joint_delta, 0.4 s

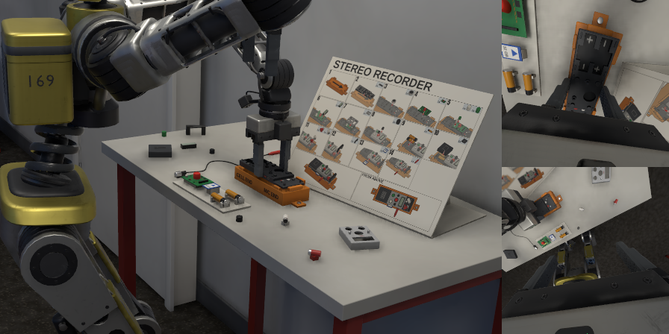R joints 129 45 -93 119 -54 98 -104, 308 -148 327, 0 0 -100, 0 -100 0, 110. L joints 98 18 -116 97 -85 65 1, 418 44 49, 0 0 -100, 97 24 0, 55. Torso joints 390. Base. Camera -181 -1461 615, 32 89 -33, 94 -33 4

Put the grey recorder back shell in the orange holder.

L494498497497495496501491 B500500500
